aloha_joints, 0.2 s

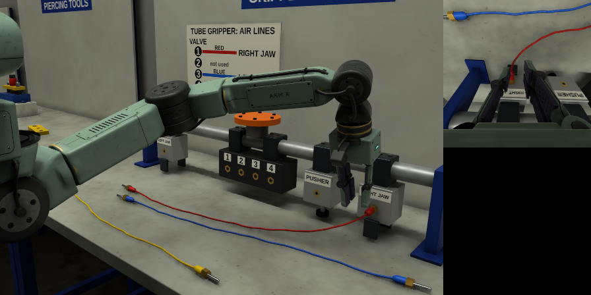R joints -1 108 88 70 -93 -94 -71, 783 -347 939, 25 1 -97, -5 100 -1, 25. Torso joints 580. Base. Camera -12 -702 1263, 71 65 -26, 68 -74 0
[-0.023, 1.893, 1.528, 1.214, -1.621, -1.634, -1.243, 0.21, 0.580, 0.000, 0.000, 0.000]

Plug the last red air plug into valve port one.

[-0.230, 1.927, 1.463, 1.489, -1.634, -1.582, -1.444, 0.25, 0.580, 0.000, 0.000, 0.000]
